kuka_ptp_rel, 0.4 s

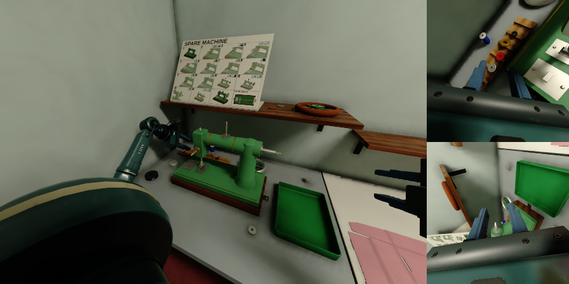R joints 66 29 -45 128 45 -87 -49, 475 -33 1065, 72 48 -50, -41 -29 -86, 37. L joints 7 52 39 87 -111 83 -75, 459 600 925, 75 -13 -65, -55 -67 -50, 42. Torso joints 310. Base. Head 44 27. Camera 95 64 1267, 64 62 -46, 70 -72 0

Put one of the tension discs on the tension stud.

R: PTP_REL {A1 0.08, A2 -0.04, A3 0.03, A4 -0.04, A5 0.06, A6 -0.06, A7 0.00}
L: PTP_REL {A1 10.40, A2 2.53, A3 -10.74, A4 -10.60, A5 -4.04, A6 0.31, A7 13.40}
